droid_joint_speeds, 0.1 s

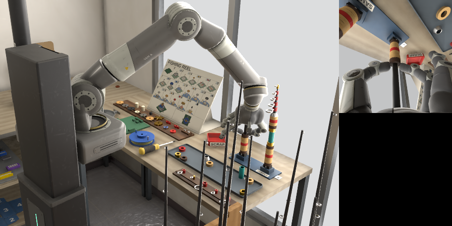R joints 37 48 11 90 -139 -44 15, 683 -215 127, 34 30 -89, -57 82 6, 21, tips 0 -24 158, 30 94 176, 0 20 160, -30 95 176. Torso joints 795. Base. Camera -603 -1043 856, 65 65 -39, 71 -70 1

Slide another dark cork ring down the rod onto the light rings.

[0.00, 0.00, 0.00, 0.00, 0.00, 0.00, 0.00, 0.87, 0.000, -0.020, 0.010, 0.000, 0.000, 0.000, 0.000, 0.030, 0.010, 0.000, 0.000, 0.000, 0.000, 0.000, 0.000, 0.00]
